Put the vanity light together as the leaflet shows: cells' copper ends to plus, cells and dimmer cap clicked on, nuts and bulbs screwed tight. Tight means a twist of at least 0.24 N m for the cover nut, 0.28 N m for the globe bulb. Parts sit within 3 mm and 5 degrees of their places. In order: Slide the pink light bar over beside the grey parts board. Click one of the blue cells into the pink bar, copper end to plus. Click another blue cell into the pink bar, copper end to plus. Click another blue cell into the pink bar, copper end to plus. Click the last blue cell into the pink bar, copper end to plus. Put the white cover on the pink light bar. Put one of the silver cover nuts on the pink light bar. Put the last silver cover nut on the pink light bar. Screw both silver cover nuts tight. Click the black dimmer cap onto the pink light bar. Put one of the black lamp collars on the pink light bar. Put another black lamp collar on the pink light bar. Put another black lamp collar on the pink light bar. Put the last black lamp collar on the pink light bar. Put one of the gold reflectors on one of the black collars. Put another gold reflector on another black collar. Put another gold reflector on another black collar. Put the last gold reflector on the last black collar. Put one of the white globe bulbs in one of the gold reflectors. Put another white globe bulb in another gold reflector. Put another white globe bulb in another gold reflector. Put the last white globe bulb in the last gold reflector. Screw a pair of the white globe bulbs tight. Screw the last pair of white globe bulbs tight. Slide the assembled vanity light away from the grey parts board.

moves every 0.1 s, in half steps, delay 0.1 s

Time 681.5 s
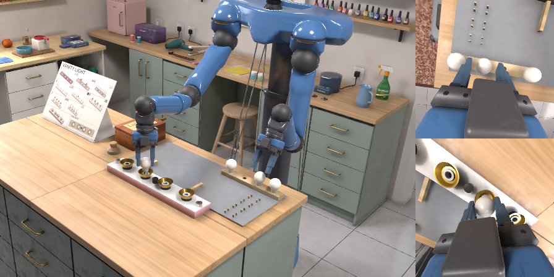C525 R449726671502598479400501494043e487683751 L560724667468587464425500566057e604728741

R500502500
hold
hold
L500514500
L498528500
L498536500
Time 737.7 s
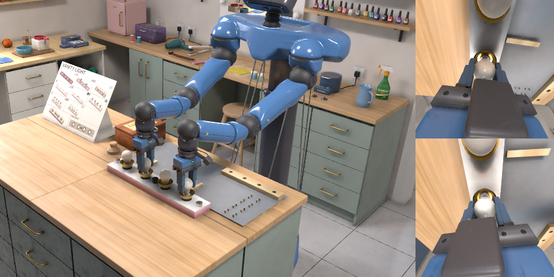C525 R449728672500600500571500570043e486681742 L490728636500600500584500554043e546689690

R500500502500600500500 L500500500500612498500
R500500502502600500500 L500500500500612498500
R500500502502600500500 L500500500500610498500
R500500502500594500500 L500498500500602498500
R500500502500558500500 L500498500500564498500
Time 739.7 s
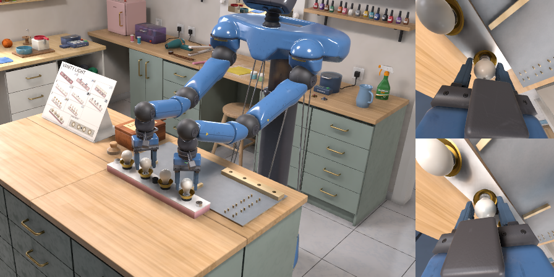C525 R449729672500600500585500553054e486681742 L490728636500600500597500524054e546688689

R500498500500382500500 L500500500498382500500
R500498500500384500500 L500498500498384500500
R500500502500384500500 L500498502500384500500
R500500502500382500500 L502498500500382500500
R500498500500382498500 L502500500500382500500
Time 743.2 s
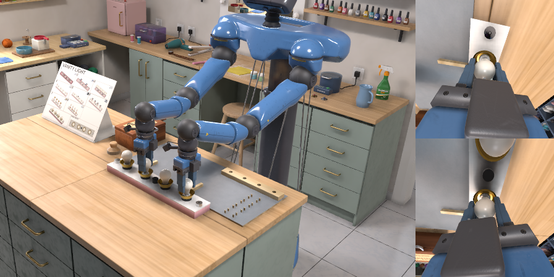C525 R449729672500600500441500419043e486681742 L490729636500600500418500442043e546689690

R500498502500618502500 L500498502502618498500
R500498502500618500500 L500498502500618498500
R500498502500618500500 L500498500500618498500
R500498502500618502500 L500498502500618498500
R500498502502618502500 L500498502500618498500
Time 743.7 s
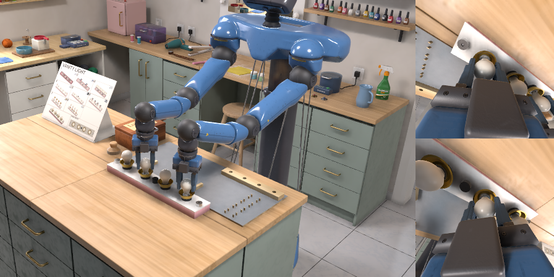C525 R449729672500600500402500518043e486681742 L490729636500600500412500548043e546689690

R498498502502618500500 L500498500500618498500
R498498502500616502500 L500498500500616498500
R498498502500616502500 L500498502500616500500
R498498502502618502500 L500498502500618500500
R500498502502618502500 L500498502500618500500
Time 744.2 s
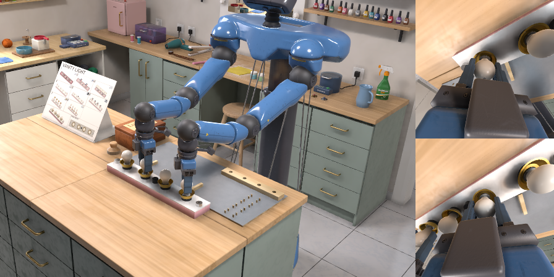C525 R449729672501600500473500596043e486681742 L490729636500600500505500600043e546689690

R500498502502618502500 L500500502500618500500
R500498502502618502500 L500498502500618500500
R500498502502618500500 L500498502500618500500
R500498502500618500500 L500498502502618500500
R500498502500618500500 L500498502502618498500
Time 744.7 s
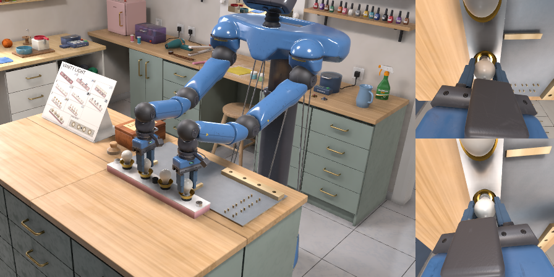C525 R449729672500600500575500566043e486682742 L490729636500600500592500539043e546689690

R500498502502618500500 L500498502500618500500
R500498502500618500500 L500500502500618500500
R500498502500608500500 L500498500500608498500
R500498502500568500500 L500498502500568498500
L500498500500524500500
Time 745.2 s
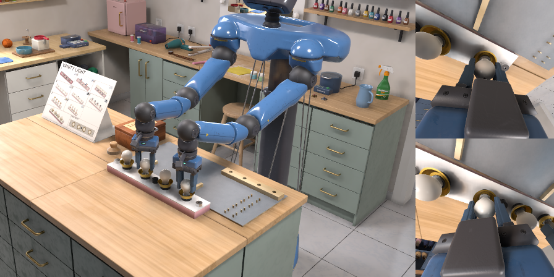C525 R449729672500600500597500477043e486682742 L490729636500600500585500447043e546689690

hold
R500498502500500500500
R500498502500500500511 L500498502500500500511
hold
hold
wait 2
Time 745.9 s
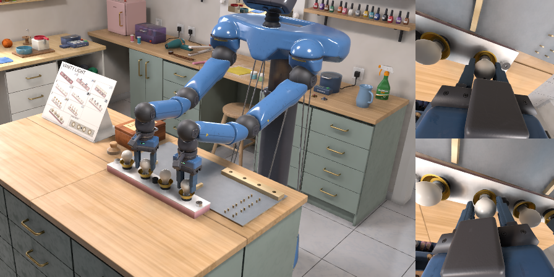C525 R449729672500600500597500475054e486682742 L490729636500600500584500446050e546689690

R500500500
R500500500500492500500 L502500500500492500500
R500500500500450500500 L502500498500450500500
R500500500500406500500 L500500500500406500500
R502498500500388500500 L500498500498386500500
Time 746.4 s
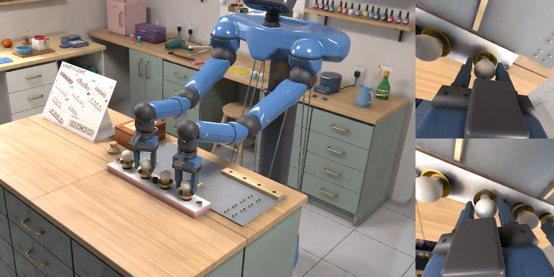C525 R449729672500600500600500501054e486681742 L490729636500600500595500469054e546689690

R502498500500384500500 L500498502498384500500
R500500500500382500500 L500500502500382500500
R500500500500382500500 L500500500500382500500
R500498500500382500500 L500498498500382500500
R500498502500382498500 L502498500500384500500
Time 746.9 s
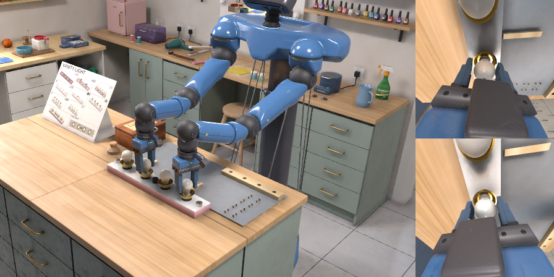C525 R449729672500600500543500590054e486682742 L490729636500600500570500572054e546688690

R500498502500384498500 L502500502500384500500
R500498500500384500500 L500500502500382500500
R502500500500382500500 L500498500498382500500
R502500500500382500500 L500498500498382500500
R500500500500384500500 L500500500500384500500
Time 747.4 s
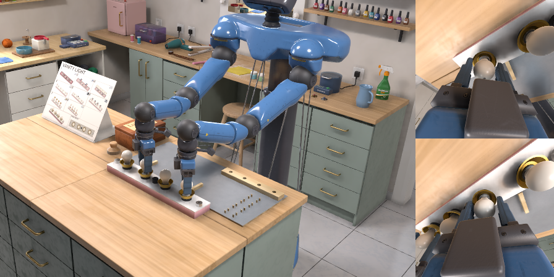C525 R449729672500600500438500578054e486681742 L490729636500600500466500594054e546689690

R500498500500384500500 L500500500500384500500
R500498502500382500500 L502498500500382500500
R500500502500382500500 L502500502500382500500
R500500500500382500500 L500500500498382500500
R502498500500382500500 L500500500498382500500
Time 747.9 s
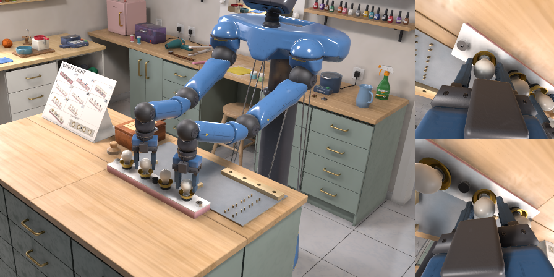C525 R449729672500600500402500479054e486681742 L490729636500600500401500510054e546688690

R502498500500384500500 L500498502500384500500
R500500500500384500500 L500498502500384502500
R500498500500382500500 L500498500498382500500
R500498502500382500500 L502500500498382500500
R500500502500382500500 L500498500498382500500
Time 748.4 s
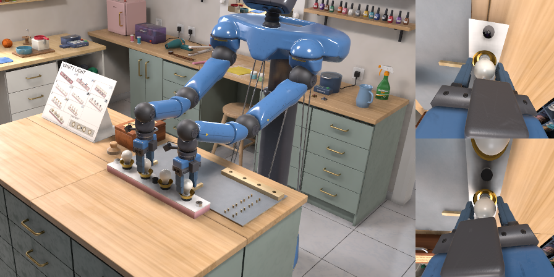C525 R449729672500600500477500403054e486682742 L490729636501600500447500415054e546689690

R500500500500382500500 L500500500500382500500
R500498500500384500500 L500498500500384502500
R502498500500392500482 L502500500498392500482
R502500500500432500500 L502500500500432500500
R500500500500476500500 L500498502500476500500
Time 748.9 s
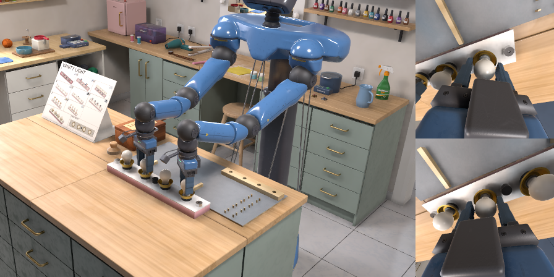C525 R449729672500600500572500431054e486682742 L490729636500600500546500411054e546688689

hold
hold
hold
R500498502500508500500 L500500500500508500500
R500498502500550500500 L500500500500550500491
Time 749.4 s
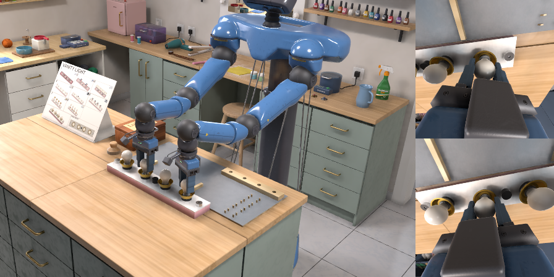C525 R449729672500600500575500433043e486681742 L490729636500600500550500413043e546688689

R500498502500594500490 L500500500500594500500
R500500502500614500500 L500500500500614500500
R500500502500618500500 L500500502500616500500
R500500502500618500500 L500500502502618500500
R500500502500620500500 L500500502502618500500
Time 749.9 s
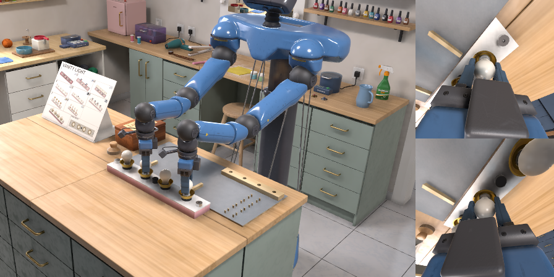C525 R449729672500600500493500400043e486682742 L490729636500600500462500408043e546689690

R500500502500618502500 L500500502502618500500
R500500502502616502500 L500500502502618498500
R500500502500618500500 L500500502502618498500
R500500502500618500500 L500500502502616498500
R500500502500618500500 L500500502502618498500
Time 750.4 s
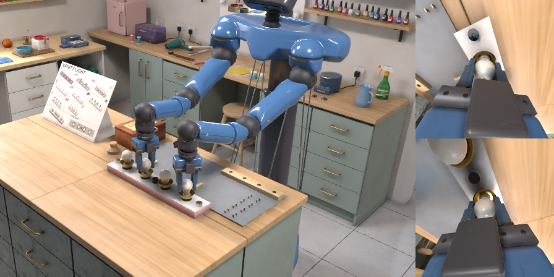C525 R449730672500600500407500463043e486682742 L490729636499600500400499495043e546689690

R500500502500618502500 L500500502500618498500
R500500502502618500500 L500500500500618498500
R498500502502618500500 L500500500500618498500
R498500502502616502500 L500500500500616498500
R498500502502618502500 L500500502500618498500
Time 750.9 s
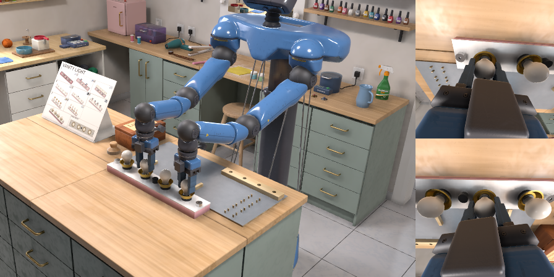C525 R449730672500600500426500568043e486681742 L490729636500600500451500587043e546689689

R498500502502618502500 L500500502500618500500
R498500502502618502500 L500500502500618500500
R498500502502616502500 L500500502500616500500
R498500502502618500500 L500500502500618500500
R498500502502618500500 L500500502500618498500
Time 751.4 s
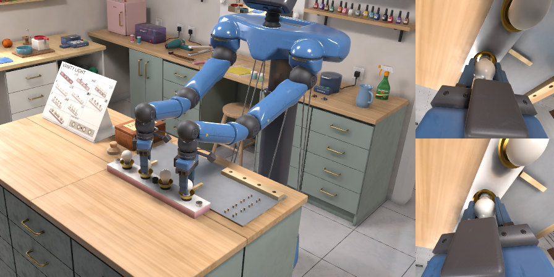C525 R449730672500600500528500596043e486682742 L490730636500600500557500582043e546689690

R500500502502618500500 L500500502500618498500
R500500502502618500500 L500500502502618500500
R500500502502618500500 L500500502502618498500
R500500502502616500500 L500500502500616498500
R500500502500608500500 L500500502500608500500
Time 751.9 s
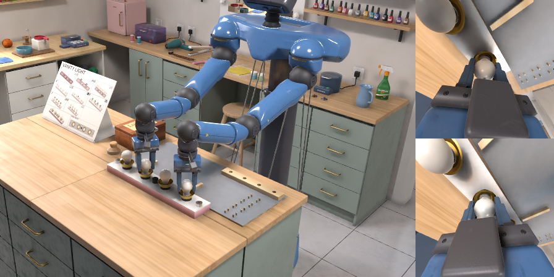C525 R449730672500600500599500516043e486682742 L490730636500600500599500484043e546689690

R500498502500568500500 L500500500500568498500
R500498502500524500500 L500500500500524498500
L500500500500504500500
hold
hold
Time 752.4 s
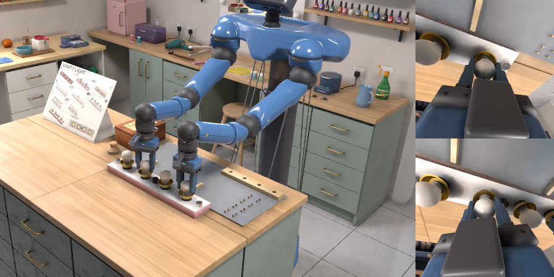C525 R449730672500600500597500475043e486682742 L490730636500600500584500446043e546689690

R500498502500500500511 L500500502500500500511
hold
hold
hold
R500500500
hold
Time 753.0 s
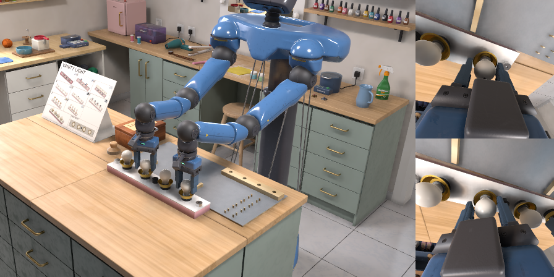C525 R449730672500600500597500475054e486682742 L490730636500600500584500446054e546689690

R500498500500492500500 L500498498500492500500
R500498500500450500500 L500498498500450500500
R500500500500406500500 L502498500498406500500
R500500500500386500500 L502500502498388500500
R502498502500382500500 L500500502500384500500
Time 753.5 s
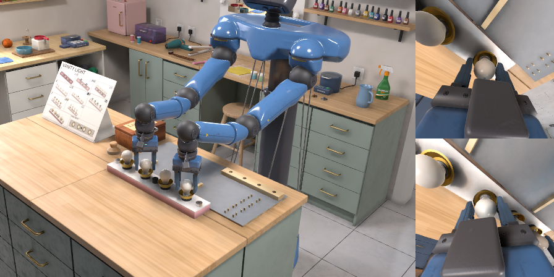C525 R449730672500600500594500533054e486682742 L490730636500600500600500502054e546689690

R502498502500384500500 L500498500500382500500
R500500500500384498500 L500498500500382500500
R500500500500382498500 L500500500500382500500
R500498500500382500500 L500500500498382500500
R500500500500382500500 L502500500498382500500
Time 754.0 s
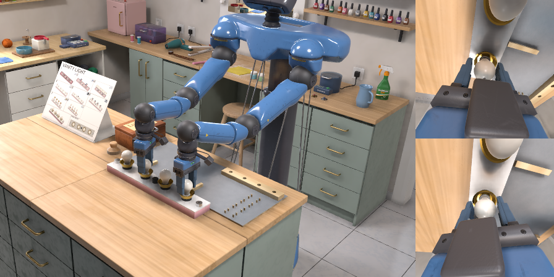C525 R449730672500600500511500599054e486682742 L490730635500600500542500591054e546689690

R500498500500382500500 L502500502500382500500
R502498502500384500500 L500498500500384500500
R502500502500384500500 L500498500500384500500
R500500500500382500500 L500498502500382500500
R500500500500382500500 L500500502500382500500
